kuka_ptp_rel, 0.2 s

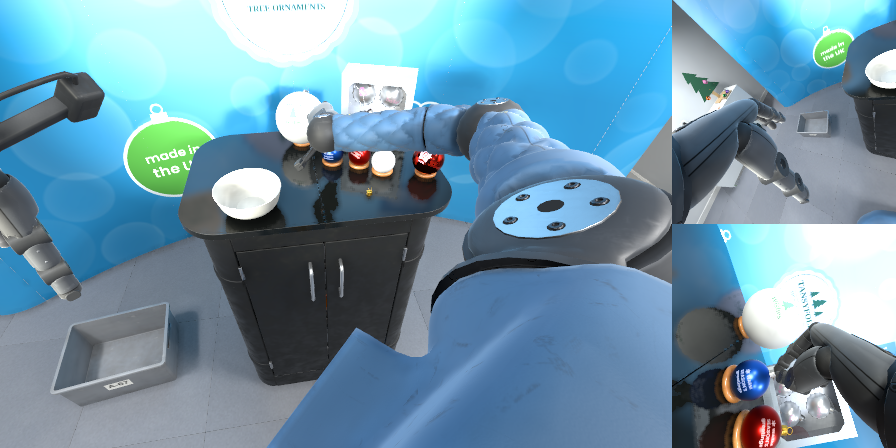R joints 58 70 -72 80 5 -61 60, 545 -688 1044, 3 -70 -71, 85 -36 39, 0, tips 16 42 122, 24 51 125, 6 45 63, -14 43 56. L joints 123 5 -98 104 82 -83 100, 427 -66 1234, 0 0 -100, -100 0 0, 96, tips 17 13 122, 29 -106 124, 6 -107 125, -18 -107 121. Torso joints 464. Head -54 44. Camera 79 -68 1472, 42 -58 -70, -81 -59 0

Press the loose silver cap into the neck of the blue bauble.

R: PTP_REL {A1 -0.12, A2 -0.01, A3 -0.02, A4 -0.04, A5 -0.09, A6 0.06, A7 0.15}
